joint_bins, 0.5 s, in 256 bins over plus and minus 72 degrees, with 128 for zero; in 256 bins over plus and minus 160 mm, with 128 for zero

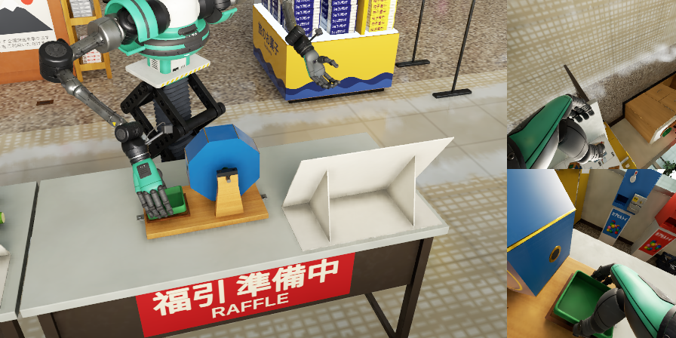R joints 47 88 -62 93 68 -35 60, 498 -502 55, 9 29 -95, 81 -58 -10, 85, tips 16 -5 124, 22 95 125, 5 96 125, -13 96 121, -28 106 101. L joints 105 83 -120 124 23 -38 -119, 552 308 178, 98 -22 1, -4 -16 99, 55, tips 15 -12 124, 21 -82 125, 4 -82 125, -12 -83 121, -28 -85 110. Torso joints 238. Base. Camera 1432 -1210 951, -53 63 -57, 77 64 -1

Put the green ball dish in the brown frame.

126 127 127 134 100 128 148 188 127 127 128 128 128 128 127 129 128 128 128 128 128 128 128 128 128 128 128 128 128 128 147 128 128 128 128 128 128 128 128 128 128 128 128 128 128 128 128 128 128 128
